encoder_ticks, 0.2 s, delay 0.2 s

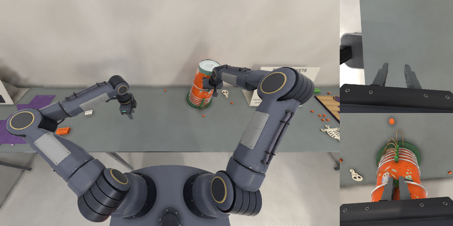R joints 7 43 6 77 -35 40 16, 652 -259 194, 39 0 -92, 1 100 0, 11. L joints 48 58 80 104 -74 90 -39, 453 224 192, 0 0 -100, 100 0 0, 36. Torso joints 572. Base. Head 0 54. Camera 47 0 776, 58 0 -81, 0 -100 0
2126,2539,2118,2921,1654,2499,2231,11,2596,2711,2961,3228,1212,3073,1600,36,572,0,0,2048,2047,2667

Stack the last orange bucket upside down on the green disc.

2126,2600,2079,2950,1628,2401,2266,0,2596,2711,2961,3229,1212,3073,1600,36,572,0,0,2048,2048,2667
